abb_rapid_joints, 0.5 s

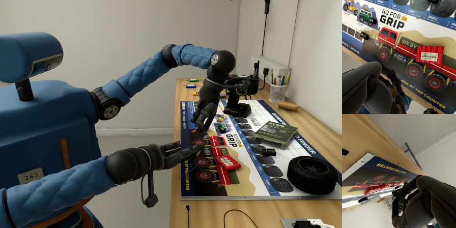R joints 100 -1 -87 77 -46 24 8, 533 286 998, 41 90 13, -72 41 -56, 10, tips 12 29 123, 25 66 125, 6 45 63, -14 42 57. L joints -13 122 30 92 139 -97 131, 480 366 1013, 6 -77 -63, 46 -54 70, 0, tips 17 -35 107, 25 -54 108, 6 -45 63, -14 -43 56. Torso joints 209. Camera 907 -133 1333, -69 63 -37, 68 73 -3
T_ROB_R: MoveAbsJ [100.0,-1.0,-86.6,77.0,-45.9,24.4,7.7], vmax, fine, tool0;
T_ROB_R: g_MoveTo 9.8;
T_ROB_R: Set_thumb [12.1,29.0,122.6];
T_ROB_R: Set_index [25.2,65.7,124.7];
T_ROB_R: Set_middle [5.6,44.8,63.1];
T_ROB_R: Set_ring [-13.5,42.5,56.8];
T_ROB_L: MoveAbsJ [-12.7,122.3,30.1,92.3,138.9,-96.9,131.0], vmax, fine, tool0;
T_ROB_L: g_MoveTo 0.0;
T_ROB_L: Set_thumb [17.2,-35.5,107.3];
T_ROB_L: Set_index [24.5,-53.7,108.5];
T_ROB_L: Set_middle [5.6,-44.6,63.4];
T_ROB_L: Set_ring [-13.5,-42.6,56.1];
Set_torso [208.7];

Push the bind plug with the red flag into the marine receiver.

T_ROB_R: MoveAbsJ [97.4,-1.1,-84.5,77.6,-52.7,22.6,-5.3], vmax, fine, tool0;
T_ROB_R: g_MoveTo 0.0;
T_ROB_R: Set_thumb [18.8,52.8,114.7];
T_ROB_R: Set_index [23.3,40.4,114.6];
T_ROB_R: Set_middle [5.6,44.8,63.0];
T_ROB_R: Set_ring [-13.3,41.7,57.5];
T_ROB_L: MoveAbsJ [-20.1,122.5,35.3,93.7,153.2,-86.0,132.8], vmax, fine, tool0;
T_ROB_L: g_MoveTo 0.2;
T_ROB_L: Set_thumb [18.5,-40.4,105.0];
T_ROB_L: Set_index [24.6,-49.7,106.0];
T_ROB_L: Set_middle [5.6,-44.6,63.3];
T_ROB_L: Set_ring [-13.3,-41.8,56.7];
